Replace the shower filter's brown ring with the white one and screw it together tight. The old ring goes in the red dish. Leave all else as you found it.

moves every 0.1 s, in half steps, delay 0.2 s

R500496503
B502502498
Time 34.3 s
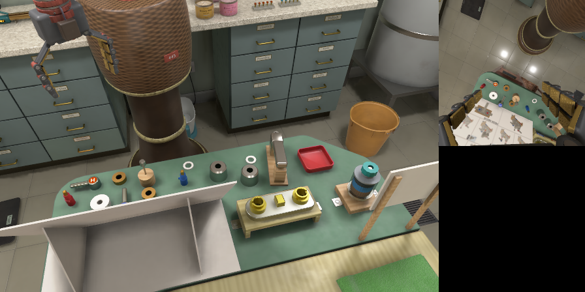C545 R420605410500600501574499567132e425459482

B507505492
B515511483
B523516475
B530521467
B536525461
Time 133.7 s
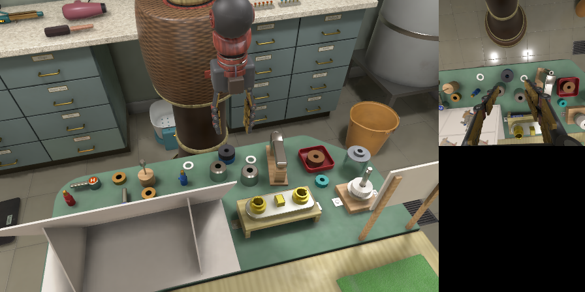C545 R505635402501600500599499515062e493473451

R496536505
R498512504497500501500
hold
hold
hold
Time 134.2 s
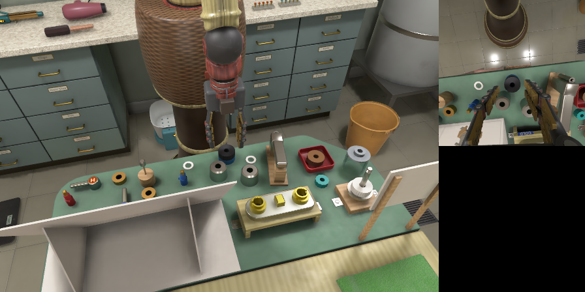C545 R502649404500600500599500513062e493482443

R500498500
hold
R500498500
R502498501
hold
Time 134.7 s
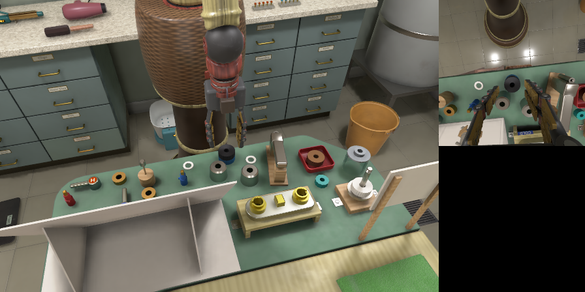C545 R502649404500600500599500513062e493482444

hold
hold
R498512504
R498526504
R498546504
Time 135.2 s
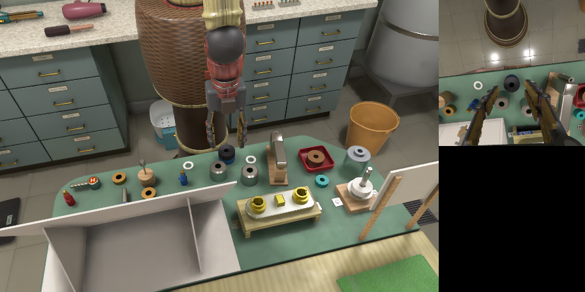C545 R502649404500600500599500513062e494482443

R500552500
R499548502
R500532500
R497514501
R497504505
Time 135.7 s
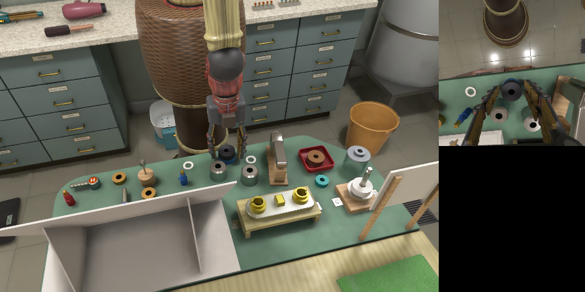C545 R502660404500600500599500513062e495491438

hold
R500496500500500500479
hold
hold
hold
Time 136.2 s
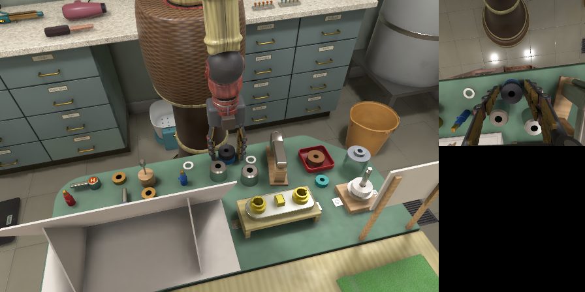C545 R502662404500600500599500513062e495493436

hold
hold
hold
hold
hold
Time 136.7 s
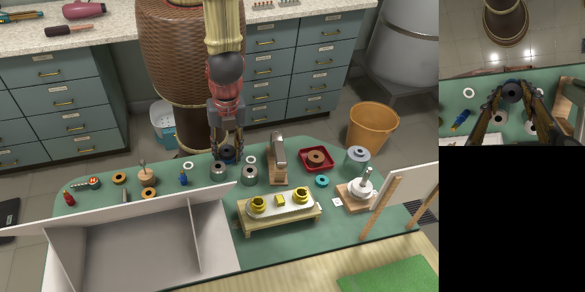C545 R502662404500600500599500513045e495493436

R499498502500500500496
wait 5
R498480504
R498458504
R499424502
R499400502
R506384496500498500500
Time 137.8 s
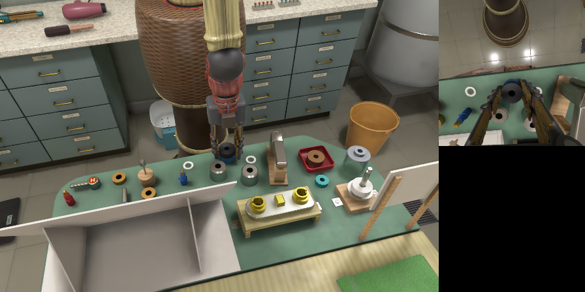C545 R502659404500600500599500513044e495490438

R515384492
R532400484502494501500
R549418477502492501500
R571444468500488500500
R589464459501484498500
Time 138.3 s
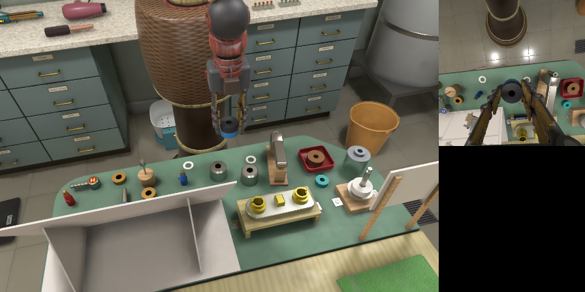C545 R505633403500600500599500515044e493472452

R599484457501482498500
R604492451501482498500
R605498453498482499500
R608496452499482497500
R607496454499480497500
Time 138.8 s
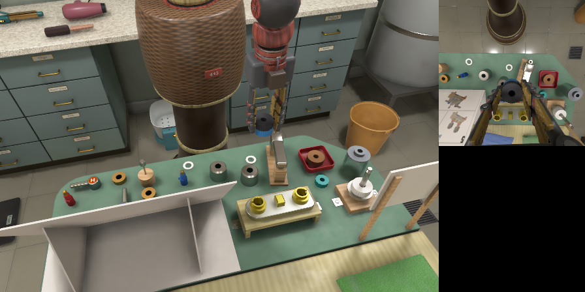C545 R527625392499600501596501528044e503473452

R606494451499480497500
R604496451498480499500
R604496451499482497500
R603496452499482497500
R602498454499482497500
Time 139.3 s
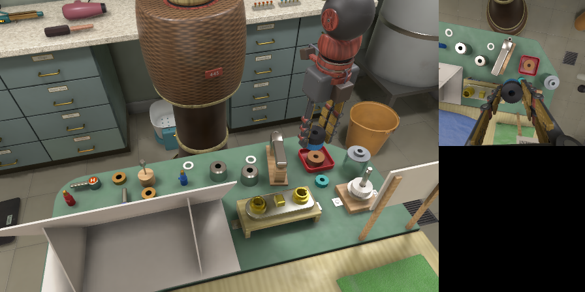C545 R555625380499600501590501544044e518482446

R593502456498484499500
R577512464498486499500
R549520477497490496500
R522522491
R503512499
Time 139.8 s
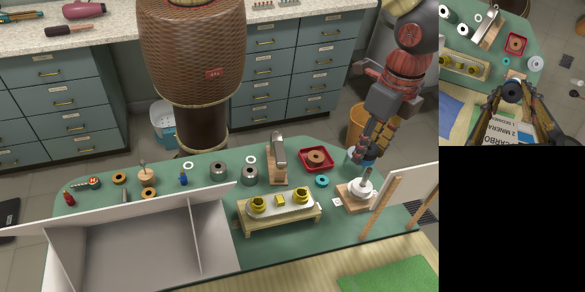C545 R578626369499600501583501555044e531496439

hold
R496496500500500500500
hold
hold
R497506501
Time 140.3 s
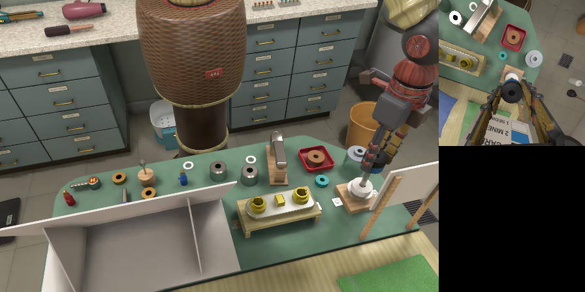C545 R583630367500600500581500558044e533499438

R496514503
R496520503
R497524501
R497534501
R497544501
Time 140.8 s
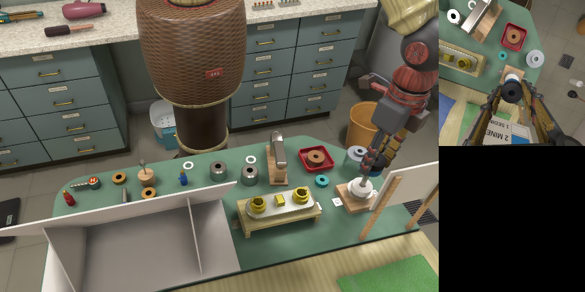C545 R583633367500600500581500558044e533502437

R497548501
R497546501
R497536501
R497524501
R497510501
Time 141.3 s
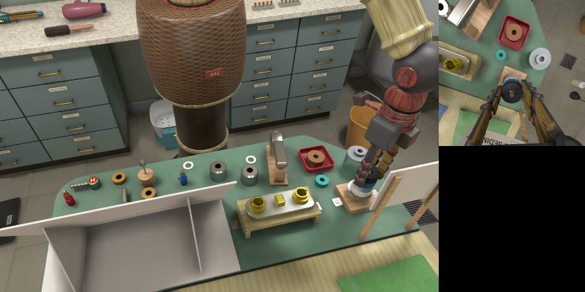C545 R583645367500600500581500558044e535509435

hold
hold
R497502501500500500511
hold
hold
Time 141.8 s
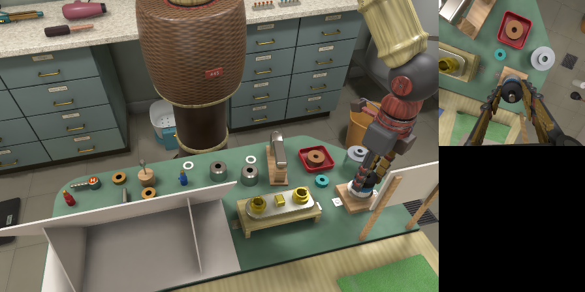C545 R583648367500600500581500558044e535511434

hold
hold
hold
R496484505500500500518
R496472503
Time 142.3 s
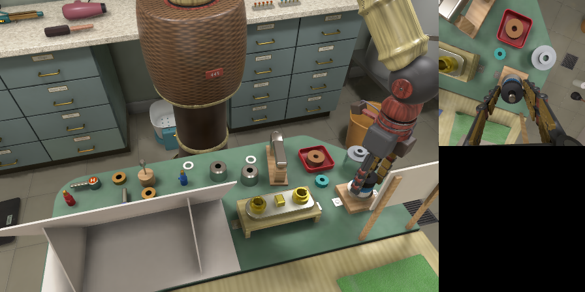C545 R583649366500600500581500558055e536512434

R497448501
R496426503
R499418506
R500430513500502500500
R502454532500506500500
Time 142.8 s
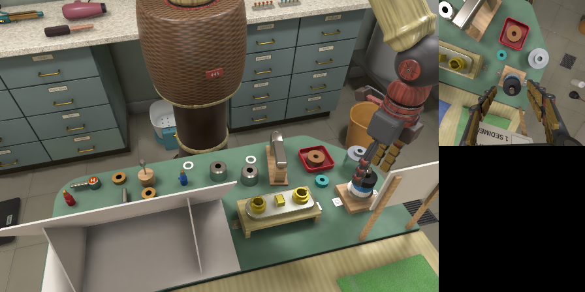C545 R583638367500600500581500558073e534506436

R509470554500508500500
R515488579500512500500
R519504594500514500500
R517522588500514500500
R512538571503510499500
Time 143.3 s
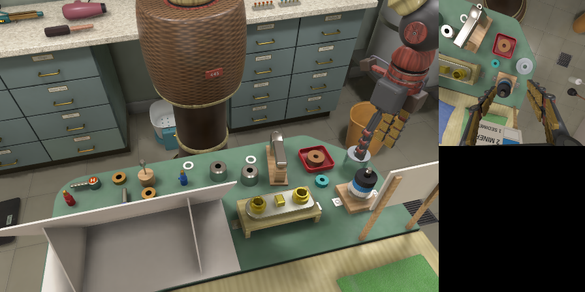C545 R586630379500600499585501552073e534495443

R505544545503506499500
R500544522503504499500
R498530508
R497514505
hold
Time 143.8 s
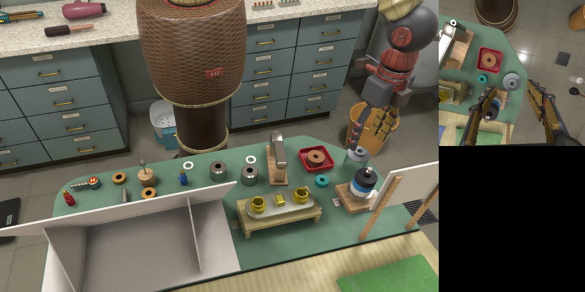C545 R588640392500600500589500546073e538495448

hold
hold
hold
hold
R496496500
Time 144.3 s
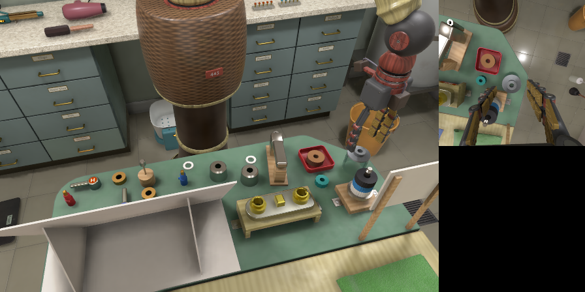C545 R588641392500600500589500546073e538496448

hold
hold
hold
R497510501
R496526500
R496546500
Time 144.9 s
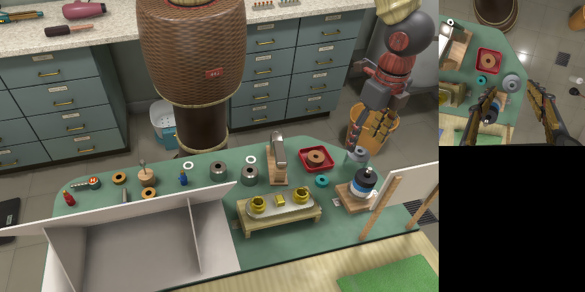C545 R588641392500600500589500546073e538496448

R497552501
R496548503
R496534503498500499500
R497514501
hold
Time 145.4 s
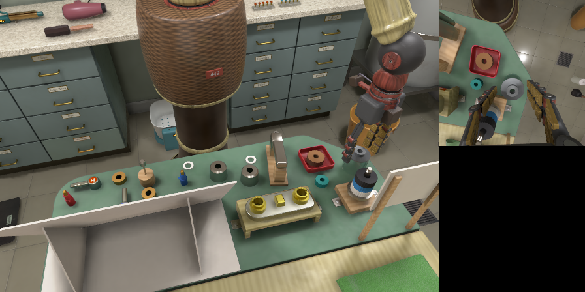C545 R588652392500600501589500546073e541504445

R497496501
R497496501500500500479
hold
hold
hold
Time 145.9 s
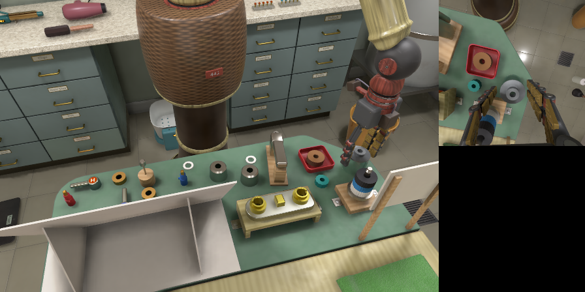C545 R588654392500600500589500546073e541505445

hold
R497496501
hold
hold
hold
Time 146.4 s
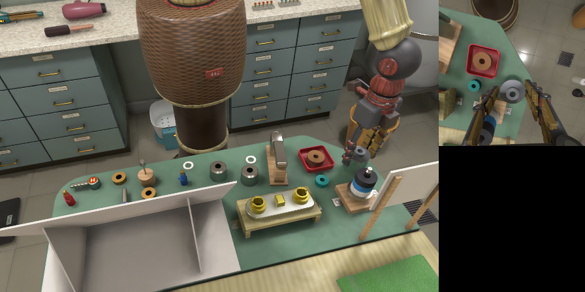C545 R588654392500600500589500546059e541505445

hold
R497480501500500500495
R497458501
R497424501
R496402503
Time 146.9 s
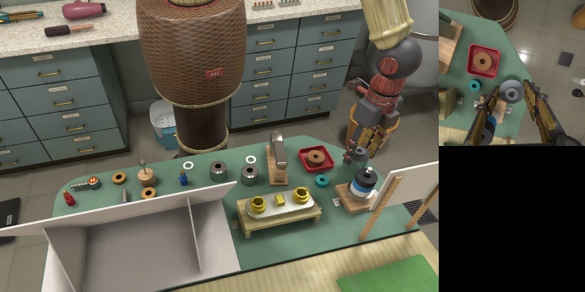C545 R588654392500600500589500546056e541505445

R495384496
R495384488500498500500
R490396471502496501500
R487416454502492501500
R482442431502490501500
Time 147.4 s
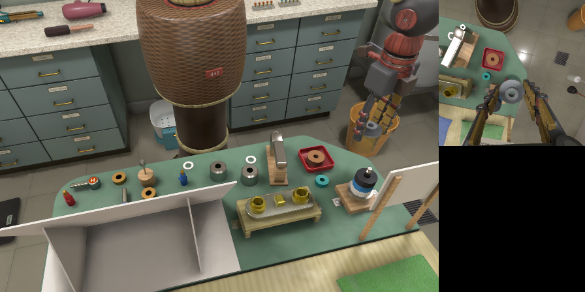C545 R588628391500600499588500547055e535490450

R479466419500486500500
R477488415500486500500
R480504426498488499500
R485518453497492501500
R491522478
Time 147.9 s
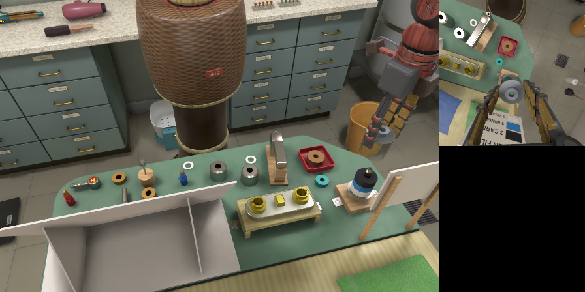C545 R584618372500600501583499556055e531490444

R495514496
hold
hold
hold
hold
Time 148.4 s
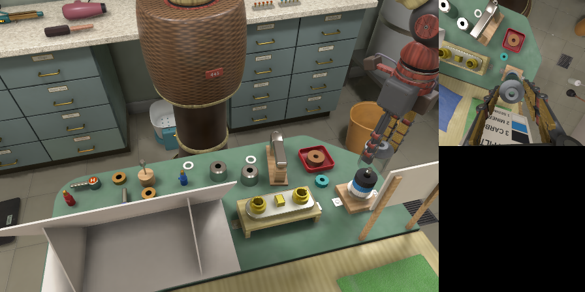C545 R582623367500600500581500558055e531495440

R498510499
R497524501
R496540503
R497544501
R497546501
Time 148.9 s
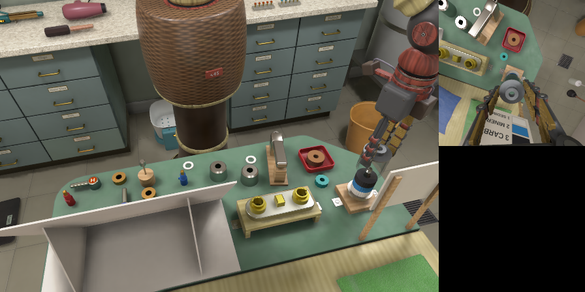C545 R582626367499600500582500558055e532497439

R497542501
R496536503
R496532503
R497526501
R496526503
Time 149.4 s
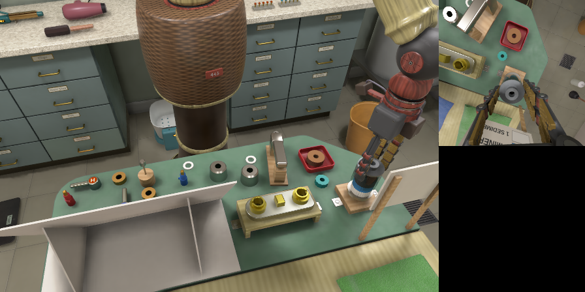C545 R582638367499600500582500558055e534504437

R496526503
R497522501
hold
R497500501
hold
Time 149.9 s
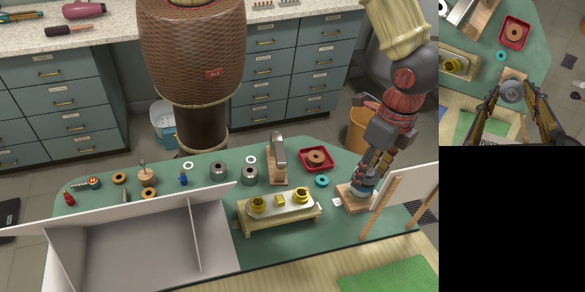C545 R583644367500600500581500558056e535508435

hold
R496500503500500500510
hold
hold
hold
hold
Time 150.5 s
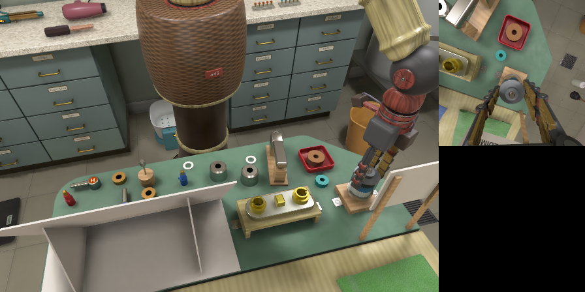C545 R582645367500600500582500558058e535509435

hold
R496486503
R497472501
R497450501500498500500
R496432500500496500500
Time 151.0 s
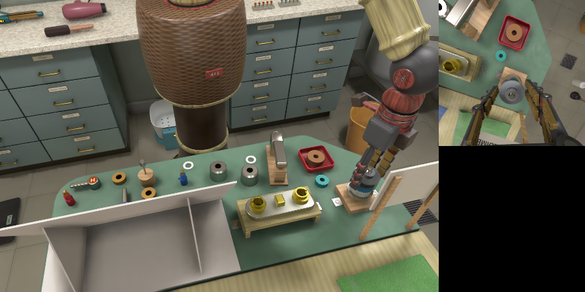C545 R582644367500600500582500558066e535508435

R491430505500478500500
R483446512500446500500
R476466517500416500484
R473480518500400500500
R472488517500392500500
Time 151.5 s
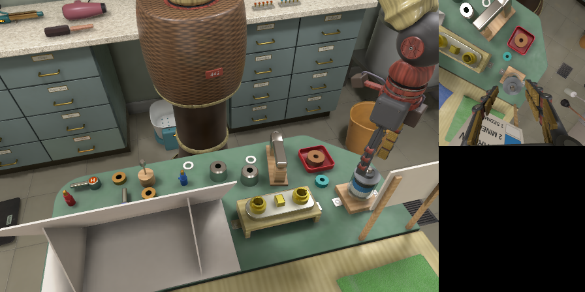C545 R581631368500600500565500576066e532499439

R471494519502390501500
R471498519499388502500
R471502519499388502500
R471502519500388500500
R471504519500390500500
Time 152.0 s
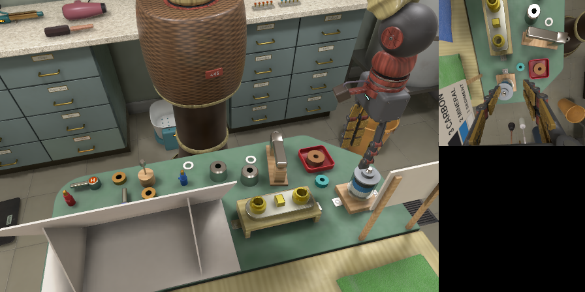C545 R574629373500600500476500597051e528493441

R470512521500390500500
R471518519499390502500
R471528519499390502500
R473542518500392500500
R476562517502410501500
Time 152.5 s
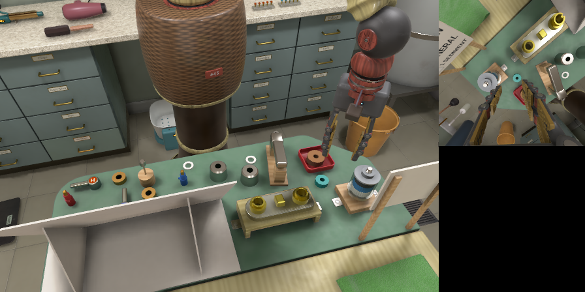C545 R568632377500600500411500545050e525491442

R483582512500440500500
R490582506500470500500
R494566504500488500500
R498534499
R496512503
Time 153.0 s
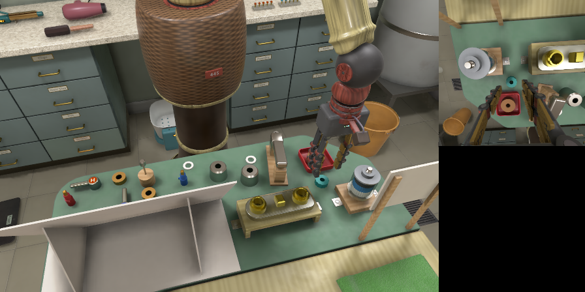C545 R564651380500600501402500480050e527499438

hold
hold
hold
R500516500
R502532501
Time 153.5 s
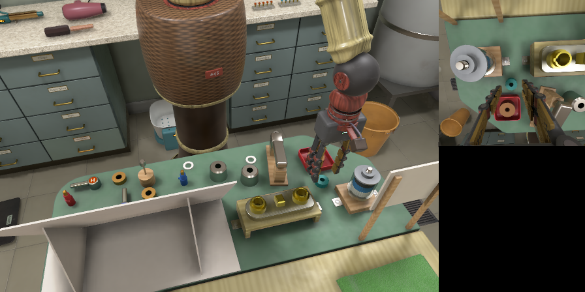C545 R563654380500600500402500480050e528503437

R499544502
R500536500
R496522503
hold
hold
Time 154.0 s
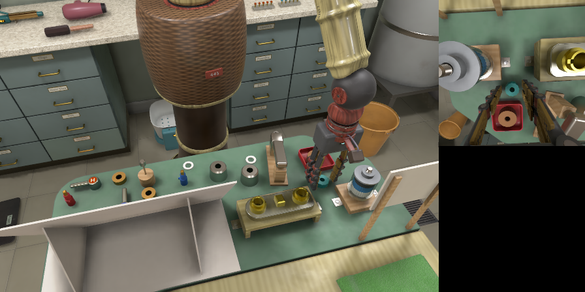C545 R564663380500600501402500480050e529509435

R496494503498500499470
R497496501
hold
hold
hold
